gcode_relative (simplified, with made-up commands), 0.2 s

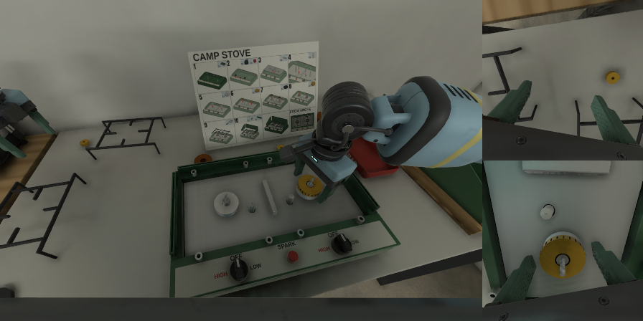R 437 -168 946, 1 -2 -100, 89 46 0, 77. L 552 560 981, 0 0 -100, 99 -16 0, 82. Base. Head 0 49. Camera 185 0 1324, 65 0 -76, 0 -100 0

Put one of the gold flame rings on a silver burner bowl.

T1 G91 G1 X0.0 Y0.0 Z0.0 A0.0 B0.0 C0.0 S80.1
